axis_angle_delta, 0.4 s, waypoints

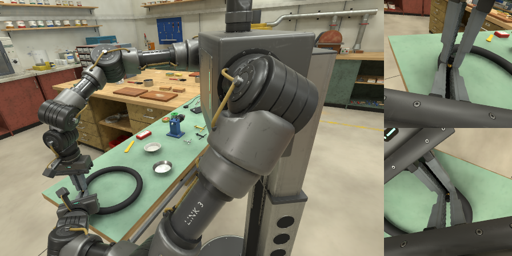R 589 -33 68, 1 0 -100, 100 -2 1, 9. L 587 -25 37, 30 -92 -26, -95 -31 0, 9. Base. Camera 207 549 568, -4 -89 -46, -100 8 -5

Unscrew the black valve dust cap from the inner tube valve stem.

right position: 0.0 0.0 0.0; rotation: 0.00 0.00 1.00 51.7; gripper: 0.0
left position: 0.0 0.0 0.0; rotation: -0.71 0.70 0.03 0.1; gripper: 0.0
base: 0.0 0.0 0.0
